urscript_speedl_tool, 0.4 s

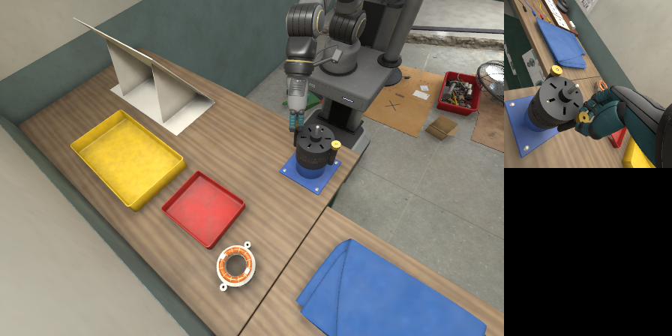R 67 464 417, 0 100 0, -26 0 -97, 13, tips 13 26 104, 21 52 105, 5 51 105. Base. Camera 1420, -8 84 53, 100 10 0

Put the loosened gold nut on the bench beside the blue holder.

speedl(in_tool([-0.008, -0.005, -0.042, 0.00, -0.01, -0.14]), a=5)
rq_move(253)
set_thumb([0.000, 0.003, -0.003])
set_index([-0.002, -0.003, 0.000])
set_middle([0.000, -0.002, -0.001])
set_base([0.000, 0.000, 0.000])
